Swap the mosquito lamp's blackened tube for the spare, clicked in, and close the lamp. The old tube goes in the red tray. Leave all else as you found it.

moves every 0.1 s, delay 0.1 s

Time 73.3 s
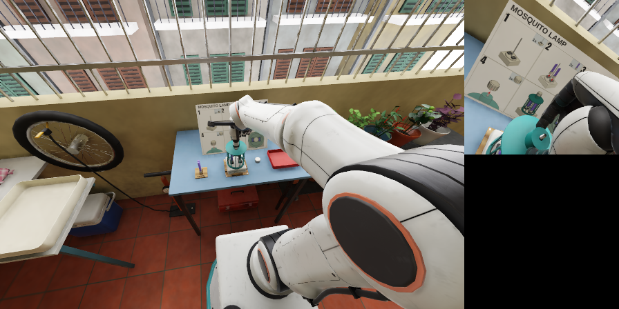C549 R504628386500600500499500600015t521539676i522590678m509562604r486557592l470555583e536526261 E491549

R501497499t502517496i502483495m500500495r500500496l501501496
R501494499r500501496
R500490499m500500496r500501496l501501497
R500488500m500500496r500501496l500501497
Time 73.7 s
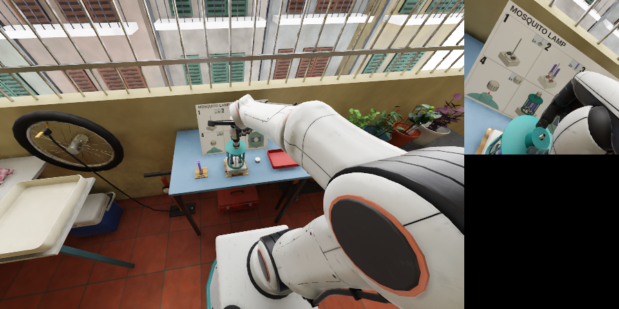C549 R504627386500600500499500600014t521540676i522590678m509561597r486557586l470556578e536526260 E491549

R501489499
R501493499m500500496r500501496l500501497
hold
Rm500501497r499502498l500501498
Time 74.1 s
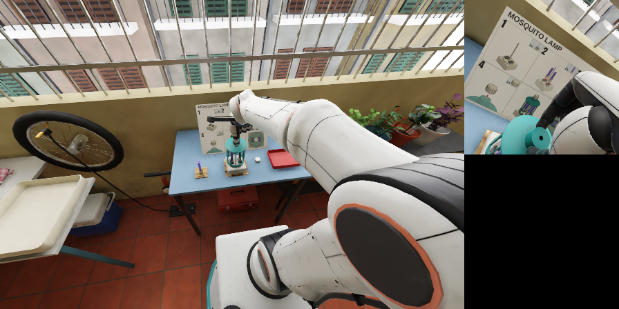C549 R504623386500600500499500600014t521540676i522590678m509561593r486558582l469558575e536526259 E491549

hold
R501498500t502515496i503484496m500502498r499502499l500501499
R501489500t502513497i502486497
R501477499t502511497i502487497
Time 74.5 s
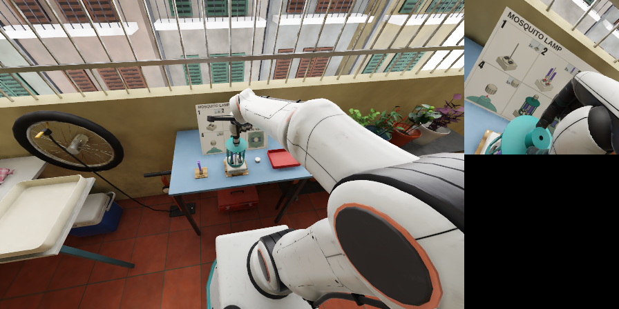C549 R504622386500600500499500600015t521540676i522590678m509564589r485561580l469559572e536526258 E491549

R501464499t501510498i501488497r500501499
R500456500i501489497
R500451500t501509498i501490497
R501450500
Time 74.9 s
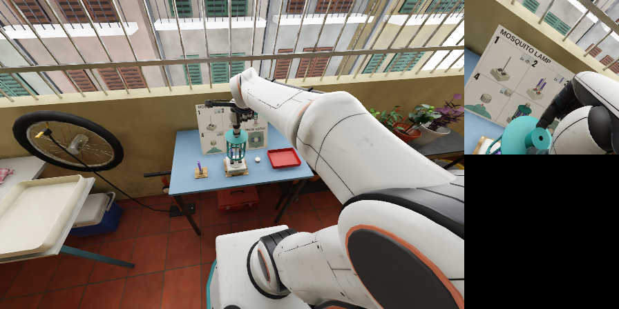C549 R504606386499600501500499600016t521540676i521590678m509564588r486561579l469559572e537527255 E491549

R501448500i501491498
R499448500
R491451502
R482458505499499499500
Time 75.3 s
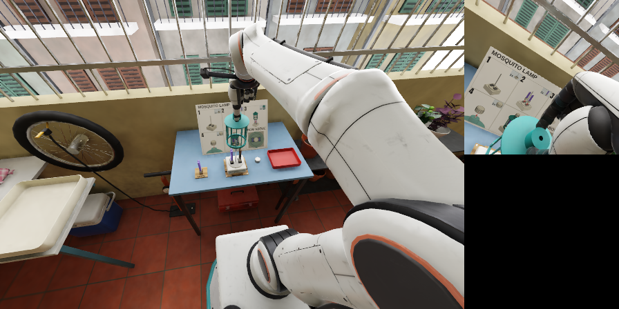C549 R503584387499600501500499600016t521540676i521590678m509564588r486561579l469559572e538527254 E491549

R469478509499497499500
R458501512499496500500
R455517513500496500500
R457524511500496501500
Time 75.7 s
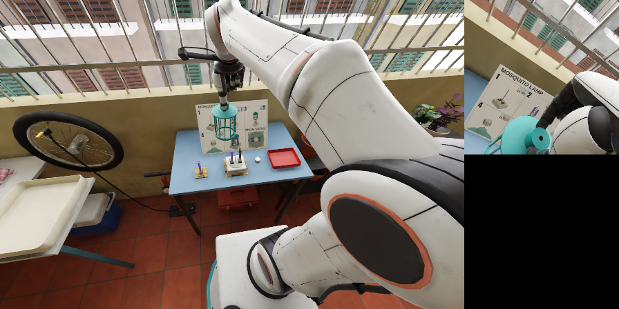C549 R487579391501600500495500600016t521540676i521590678m509564588r486561579l469559572e535526265 E491549

R458526511500496501500
R458526511501496501500
R458527511501497501500
R459527510501497502500
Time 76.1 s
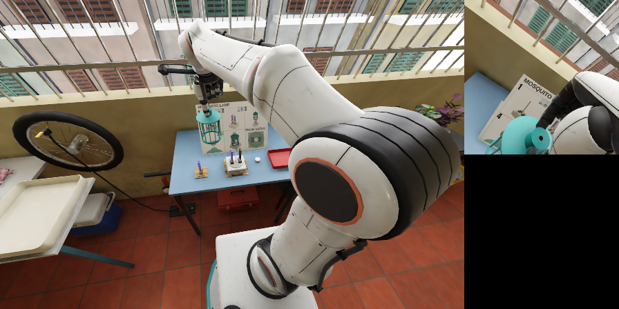C549 R470589395501600499490501599016t521540676i521590678m509564588r486561579l469559572e531526273 E491549

R459526511501496502500
R459526511501496501500
R458527511500497501500
R459527510500497501500
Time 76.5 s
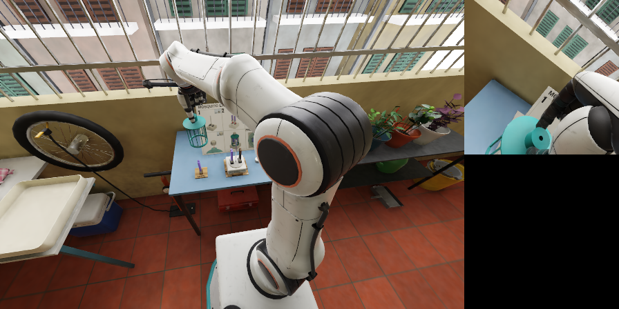C549 R450602401501600499484501599016t521540676i521590678m509564588r486561579l469559572e520529286 E491549

R462530509501496501500
R466534509501495502500
R471539507501497502500
R479543506
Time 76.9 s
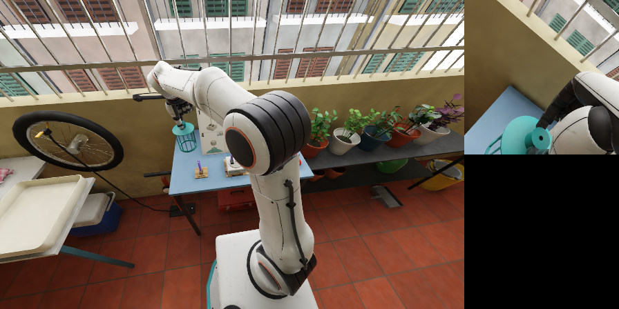C549 R436615405501600499479502598016t521540676i521590678m509564588r486561579l469559572e513533294 E491549

R486544503
R493541501
R498533500
R500524499
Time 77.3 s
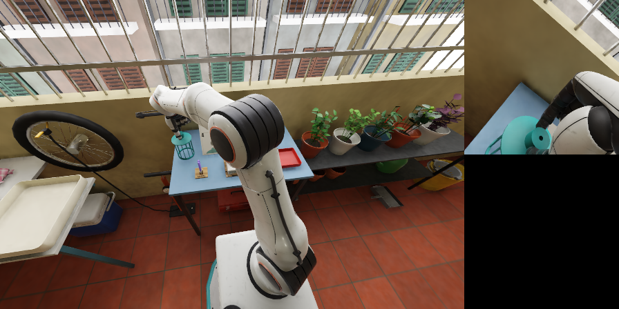C549 R430633406501600499479501598016t521540676i521590678m509564588r486561579l469559572e506538300 E491549

R502515499
R502509499
R502504499
hold
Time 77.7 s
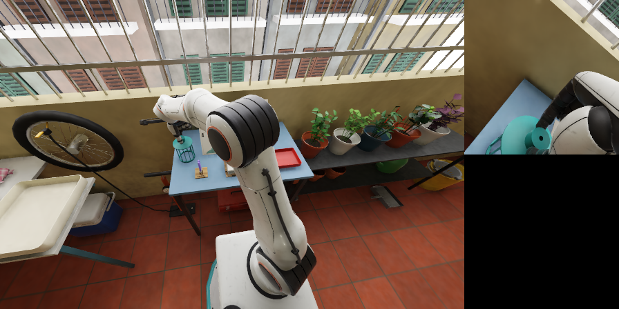C549 R430639406500600500479500598016t521540676i521590678m509564588r486561579l469559572e505539301 E491549

hold
Rt501504499i501496499
R501500500t501500500i500499500
R501499499t500499500i500501500
R501497499t500499500i500502500
R502488499t500498500i500502500
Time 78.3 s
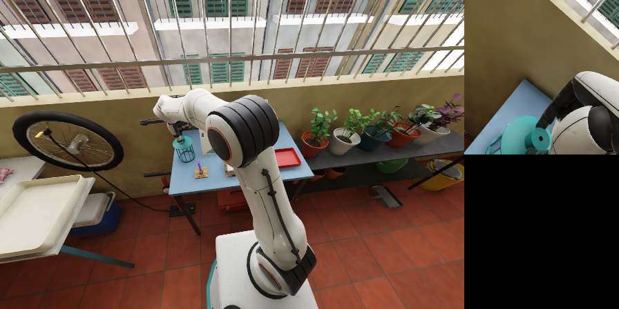C549 R429639406500600500479500598018t521538676i522591678m509564588r486561579l469559572e505539301 E491549

R503476499t500497500i500503500
R510466497t500493500i500509500m500499506r500498505l501498504
R520463495t500495500i500508500
R534470492t500498500m500497511r500497509l501497508
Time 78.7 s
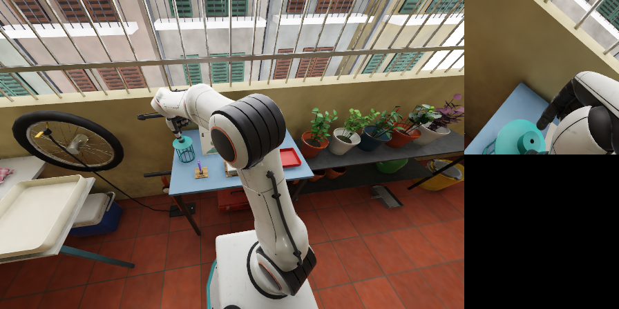C549 R431631406500600500479500598024t521534676i522596678m509563590r486560580l469559573e507537299 E491549

R545482489m499499510r500499506l500499505
R550488487500501500500m499500509r500500505l500500504
R550488487m500500503r500500503l501500502
R550488487499501499500m500501502r500500503l501500502
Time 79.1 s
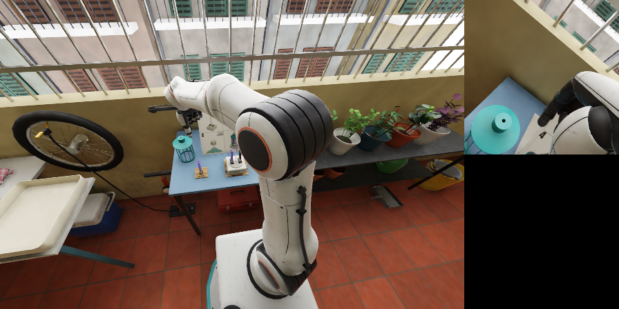C549 R448621402499600501480499598028t521532676i522601678m509561603r486558589l469556581e519530289 E491549

R551488488m500501502r500500503l501500502
R551488488r500499502l500500502
R551488488499501499500m500500501r500499502
R550488487
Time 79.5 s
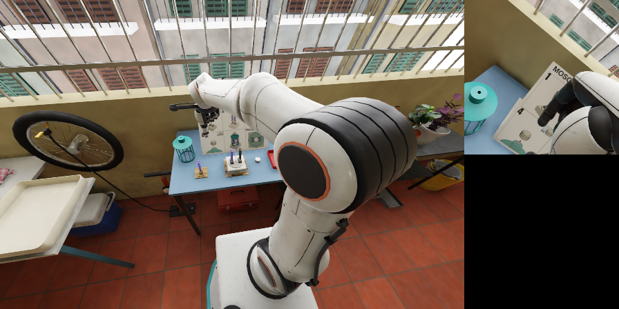C549 R470616397499600501480499598028t521532676i522601678m509562605r486558593l470556583e529527277 E491549

R550489488l501499501
R551491488499501499500
R550495488
R547506489
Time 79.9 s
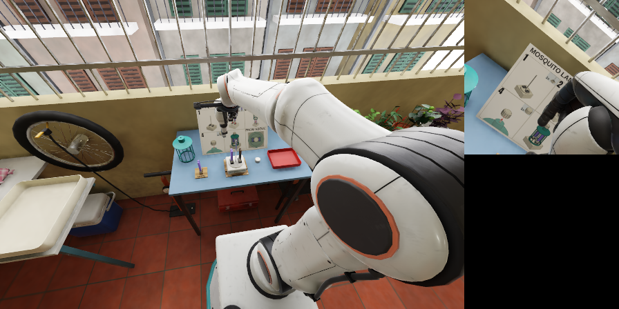C549 R491612392499600501482499598028t521532676i522601678m509562605r486557594l470555585e535526264 E491549

R542520490
R530533493
R517538496
R507533498
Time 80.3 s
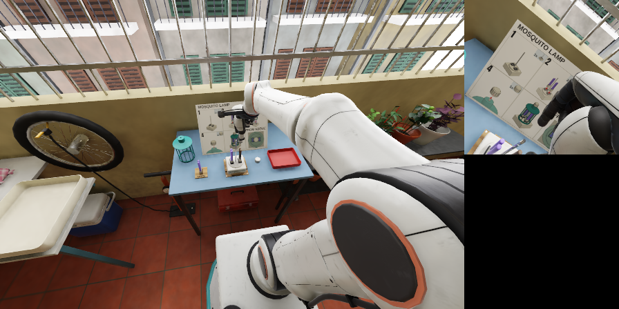C549 R508619388499600500482500598028t521532676i522601678m509562605r486557594l470555585e535526258 E491549

R502522499
R500510500
hold
hold
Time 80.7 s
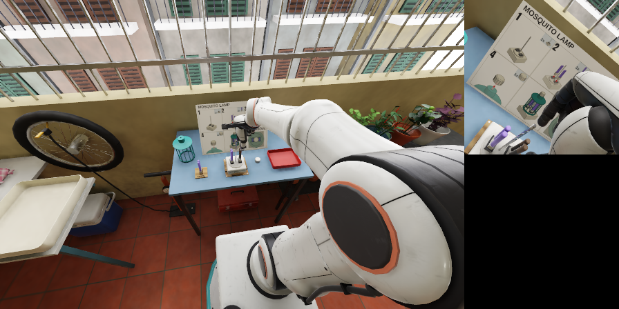C549 R510630387500600499482500598028t521532676i522601678m509562605r486557594l470555585e535526262 E491549

R501499499
R501501499t500502500i499496499
R501508499501501500500t500504500i499494499
R501516499501502500500t500504500i500495500
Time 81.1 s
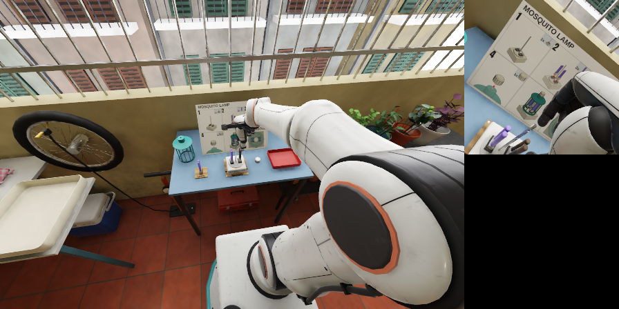C549 R510630387500600500482500598027t521532676i522601678m509562605r486557594l470555585e535526262 E491549

R500522499500502500500t500504500i500496500
R500524500t500503500i500496500
R500521500t500503500i500495500
R501515499t500503500
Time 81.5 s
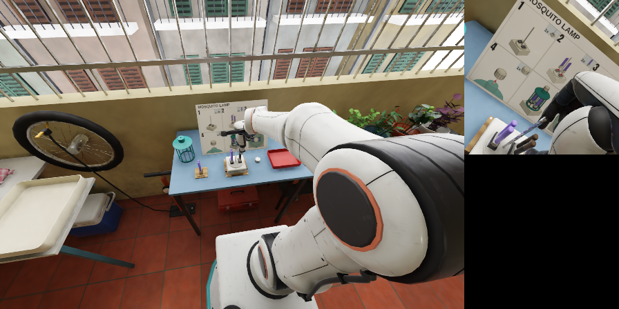C549 R510639387500600500484500599020t521537676i521595678m509562605r486557594l470555585e534526266 E491549

R501507499t500504500i500495500
Ri500495500
Rt500504500i500495500
Rt500504500i501495500
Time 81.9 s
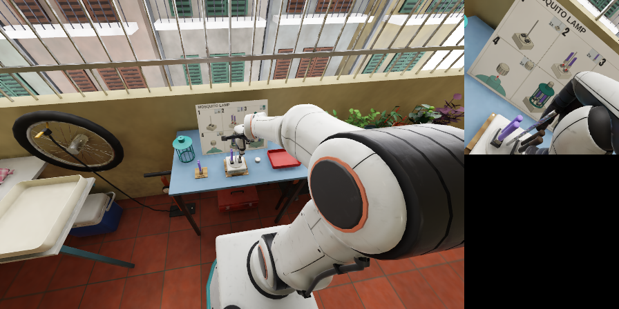C549 R510643387500600500484500599013t522542676i522589678m509562605r486557594l470555585e534526268 E491549

Ri501495500
Rt500504500i500499500
Rt500504499i500494498r500500499
Rt501514496i502484495m500500496r500500496l500501497
Rt502523492i504475491l501500496
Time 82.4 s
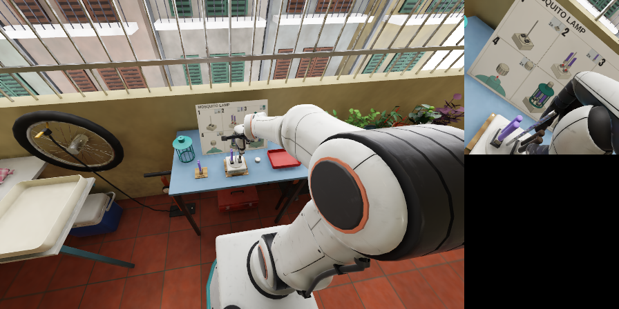C549 R510643387500600500484500599008t522545677i522586678m509562605r486557594l470555585e534526268 E491549

Rt502525491i505473489m500500495r500500496l501501496
Rt502526491i505473489m500500495r500500496l501501496
Rr500500496
Ri504473490m500500496r500501496l500501497
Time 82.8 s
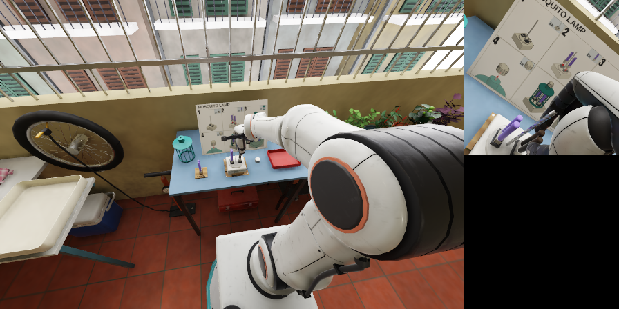C549 R510643387500600500484500599005t522546676i523584678m509562600r486557589l470556580e534526268 E491549

Rm500500496r500501496l500501497
hold
Rm500500496r500501496l500501497
R500500499500497500500m500500496l500501497
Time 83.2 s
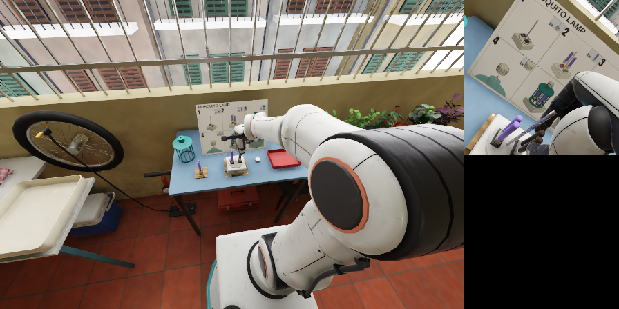C549 R510643387500600500484500599006t522546676i522584678m509562595r486558584l470558576e534526268 E491549

R501500499500492500500
R501500499500488500500m500501497r499502498l500501498
R501500499499486500500
R501500499499486500500
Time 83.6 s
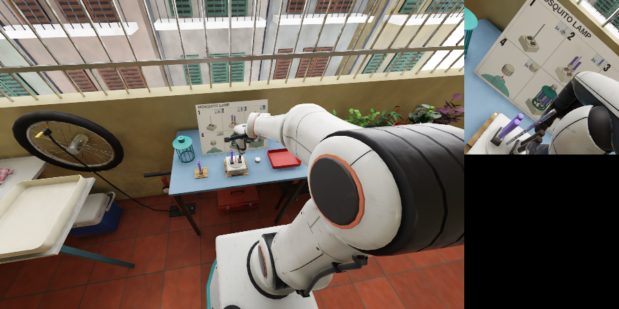C549 R510643387500600501471500596006t524547676i522585678m509563590r486559580l469559572e534526269 E491549

R500500499500486500500
R500498498500489501500
R500495498499494501500t496525491r500501499
R500494499
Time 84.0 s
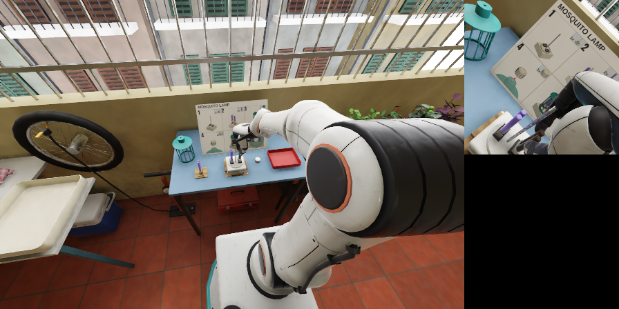C549 R510643387501600501456500590006t527547676i522585678m509564589r486560580l469559572e534526271 E491549

Rt493525491i505472489
hold
hold
hold
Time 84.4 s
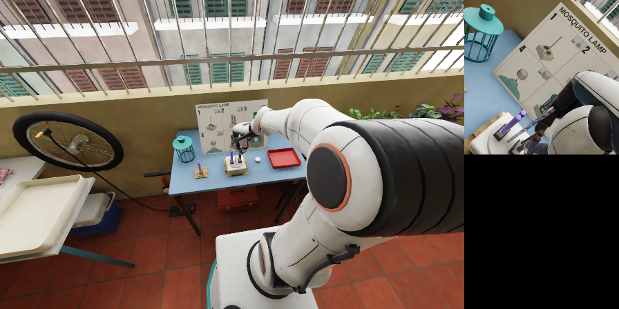C549 R510642387500600500455500589006t526547676i522585678m509564589r486561579l469559572e534526271 E491549

R500496499500506500500
R500495499500513500500
R500493499500515500500
R500492499500514500500
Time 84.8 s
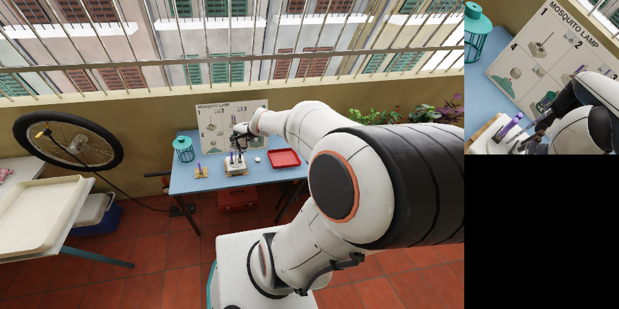C549 R510641387500600500470500595006t523547676i522585678m509564589r486561579l469559572e534526268 E491549

R500491499500512500500
R501490499500510500500
R503485500500506499500
R507481501
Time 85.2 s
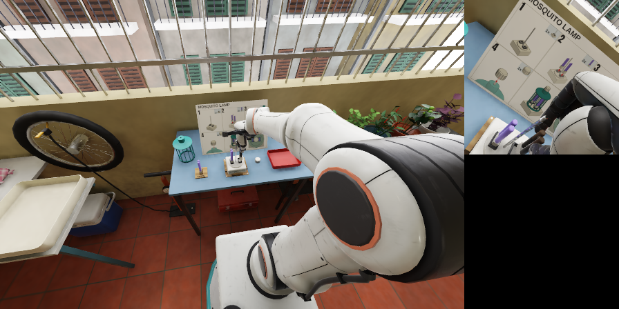C549 R510637387499600500484500599006t517547676i522585678m509564589r486561579l469559572e534526265 E491549

R518486503501501495500t505524492
R531495506501501491500
R538503508500502489500
R541509508500502488500
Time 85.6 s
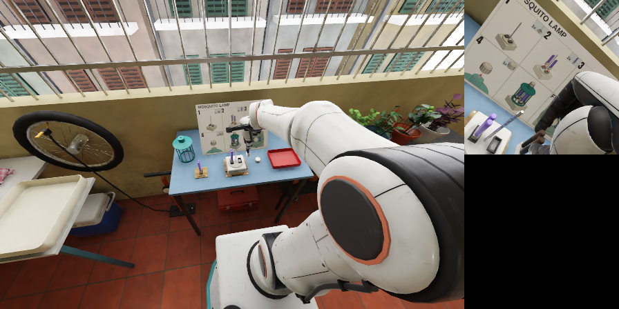C549 R523633390510599501486500599006t518547676i522585678m509564589r486561579l469559572e534526263 E491549

R543512508501502488500
R543511508502503488500
R543511508502503487500t506525492
R544512508501502487500
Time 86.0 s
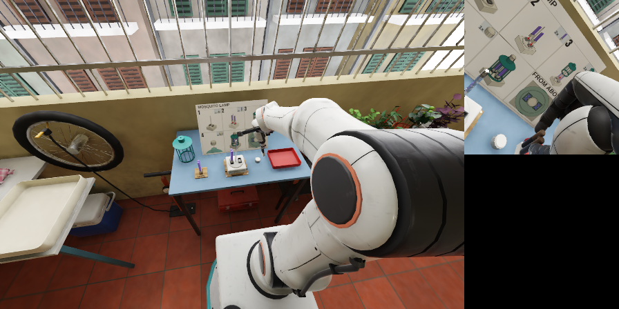C549 R539637393524597502490501600006t518547676i522585678m509564589r486561579l469559572e534526267 E491549

R544512509501502487500
R543511508501502487500
R542511508502502487500
R542511508502502488500
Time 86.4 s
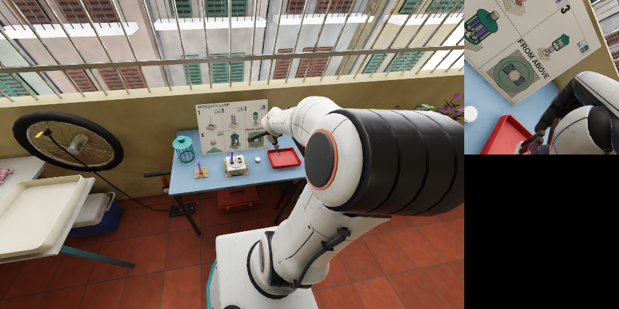C549 R559642397541591501494501600006t520547676i522584678m509564589r486561579l469559572e535526275 E491549

R539510507502502489500
R534508506501502490500
R525506505501501492500
R517504503501500494500
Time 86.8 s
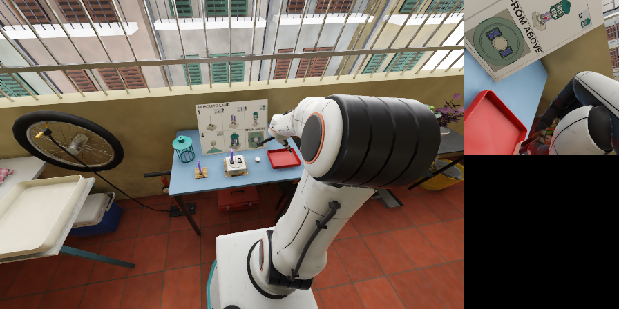C549 R576646401554584501497501600006t520547676i522584678m509564589r486561579l469559572e536528283 E491549

R509502501501500496500
hold
hold
hold
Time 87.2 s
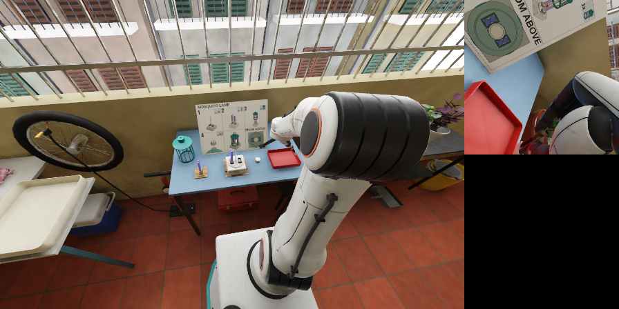C549 R579647401557582502497500600006t520547676i522584678m509564589r486561579l469559572e537528286 E491549

Rt506525492
hold
R499500499
hold
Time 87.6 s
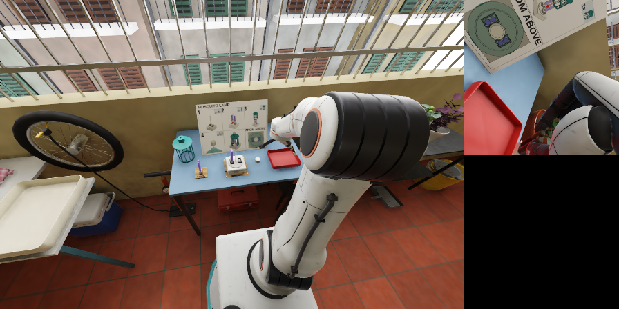C549 R579647401557582502497500600006t522546676i522584678m509564589r486561579l469559572e537528286 E491549

hold
R500499499
hold
R500500499t502523493i504476491
R498507498t502519495i504480493m500501499
R496514497t502515496i503483494
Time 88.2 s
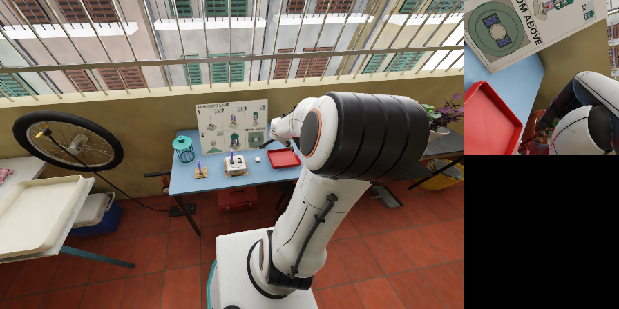C549 R579647401557582502497500600006t522546676i522584678m509564589r486561579l469559572e537528286 E491549

R496517498t501513496i502485495
R498517499t501512497i501487496
R500517499t501511497i502488496
R500514499500500500500t501510497i502489496
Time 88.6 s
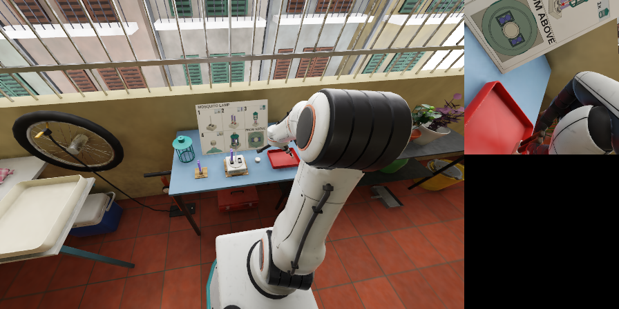C549 R578655401557582502497500600008t522545677i522584678m510564589r486561579l469559572e537529290 E491549

R499509499i502490497
R497504499t501510497i501490497
R494503498t501509498
R492505498i501491497
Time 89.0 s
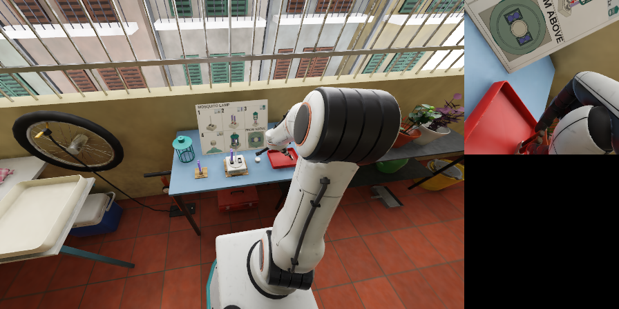C549 R577659401557582502497500600008t522545676i522584678m510564589r486561579l469559572e537530294 E491549

R490508499
R490510500
R490510500
R491511499
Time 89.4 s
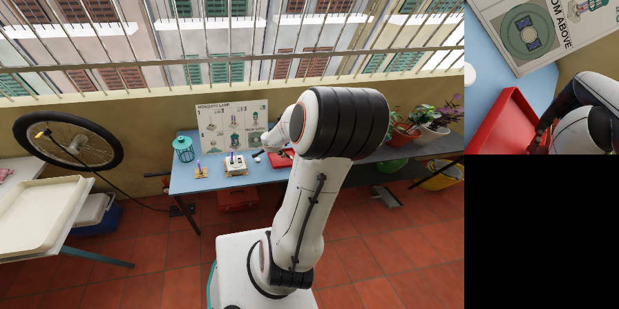C549 R573663401558582502497500600008t522545677i522584678m510564589r486561579l469559572e536531296 E491549

R492512499
R493512499
R494512499
R496510499
